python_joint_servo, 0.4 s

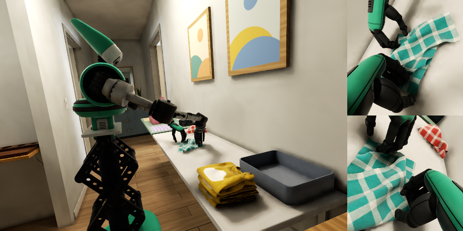R joints 61 21 -78 59 93 -48 -51, 546 -21 17, 1 -1 -100, 26 97 0, 30, tips 15 24 124, 21 68 126, 4 69 125, -12 69 122, -28 71 109. L joints 49 50 -77 105 44 -41 22, 450 102 24, 1 0 -100, -76 65 -1, 32, tips 15 -23 124, 21 -70 125, 4 -70 125, -12 -71 121, -28 -72 110. Torso joints 328. Base. Camera 91 -1040 408, 28 95 -16, 95 -30 -9
right.servo_j([1.069, 0.362, -1.358, 1.026, 1.618, -0.831, -0.892])
right.gripper.move(0.030)
right.move_thumb(0.015, 0.024, 0.124)
right.move_index(0.021, 0.068, 0.126)
right.move_middle(0.004, 0.069, 0.125)
right.move_ring(-0.012, 0.069, 0.122)
right.move_little(-0.028, 0.071, 0.109)
left.servo_j([0.854, 0.874, -1.349, 1.824, 0.768, -0.710, 0.384])
left.gripper.move(0.032)
left.move_thumb(0.015, -0.023, 0.124)
left.move_index(0.021, -0.070, 0.125)
left.move_middle(0.004, -0.070, 0.125)
left.move_ring(-0.012, -0.071, 0.121)
left.move_little(-0.028, -0.072, 0.110)
torso.move(0.328)
base.move(0.000, 0.000, 0.000)

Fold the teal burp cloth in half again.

right.servo_j([1.066, 0.357, -1.363, 1.014, 1.614, -0.831, -0.895])
right.gripper.move(0.031)
right.move_index(0.021, 0.071, 0.126)
right.move_little(-0.027, 0.072, 0.109)
left.servo_j([0.853, 0.869, -1.350, 1.815, 0.769, -0.705, 0.380])
